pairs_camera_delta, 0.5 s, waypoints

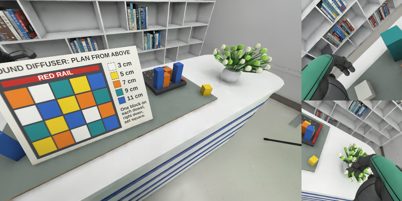R 467 -233 242, -1 76 65, -20 -64 74, 63, tips 15 8 125, 24 86 126, 6 85 125, -10 40 66, -21 39 59. L -523 -72 529, 0 75 66, 29 63 -72, 63, tips 15 -8 125, 24 -85 125, 6 -86 126, -10 -41 66, -21 -39 60. Base. Head 0 22. Camera 389, 0 -75 -66

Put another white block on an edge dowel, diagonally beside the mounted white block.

R: position x=+0 y=+0 z=+0 grip=+1 thumb thumb_x=+0 thumb_y=+0 thumb_z=+0 index index_x=+0 index_y=+0 index_z=+0 middle middle_x=+0 middle_y=+0 middle_z=+0 ring ring_x=+0 ring_y=+0 ring_z=-1 little little_x=+1 little_y=+0 little_z=-1 | L: position x=-4 y=+22 z=+19 rotation rx=-0.1 ry=-0.4 rz=+0.4 grip=+1 thumb thumb_x=+0 thumb_y=+0 thumb_z=+0 index index_x=+0 index_y=-1 index_z=+0 middle middle_x=+0 middle_y=+0 middle_z=+0 little little_x=+0 little_y=+0 little_z=+0 | base forward=+0 left=+0 turn_left=+0.0
